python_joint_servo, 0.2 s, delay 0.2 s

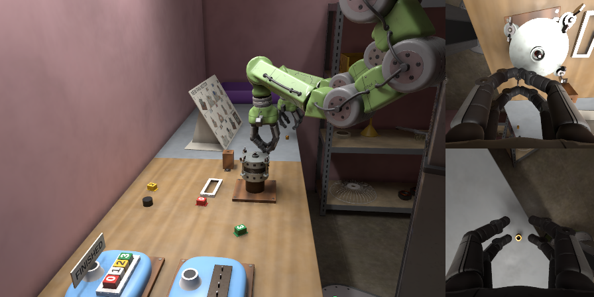R joints 22 2 34 60 125 111 -52, 477 -452 68, -5 -34 -94, -99 13 0, 30, tips 18 -23 146, 18 23 146, -18 23 146, -18 -23 146. L joints -21 -37 77 66 138 133 -13, 386 48 148, -4 -12 -99, 97 22 -7, 0, tips 18 2 145, 18 -8 146, -18 -3 145, -18 5 145. Torso joints 805. Base. Camera -29 1008 563, 48 -79 -37, -86 -51 -4
right.servo_j([0.391, 0.034, 0.594, 1.050, 2.174, 1.934, -0.905])
right.gripper.move(0.030)
right.move_thumb(0.018, -0.023, 0.146)
right.move_index(0.018, 0.023, 0.146)
right.move_middle(-0.018, 0.023, 0.146)
right.move_ring(-0.018, -0.023, 0.146)
left.servo_j([-0.361, -0.654, 1.347, 1.148, 2.417, 2.319, -0.233])
left.gripper.move(0.000)
left.move_thumb(0.018, 0.002, 0.145)
left.move_index(0.018, -0.008, 0.146)
left.move_middle(-0.018, -0.003, 0.145)
left.move_ring(-0.018, 0.005, 0.145)
torso.move(0.805)
base.move(0.000, 0.000, 0.000)

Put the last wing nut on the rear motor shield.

right.servo_j([0.390, 0.038, 0.586, 1.059, 2.171, 1.939, -0.909])
right.move_thumb(0.018, -0.024, 0.146)
left.servo_j([-0.407, -0.624, 1.470, 0.933, 2.324, 2.383, -1.224])
left.move_thumb(0.018, -0.036, 0.113)
left.move_index(0.018, 0.045, 0.086)
left.move_middle(-0.018, 0.048, 0.088)
left.move_ring(-0.018, -0.045, 0.091)
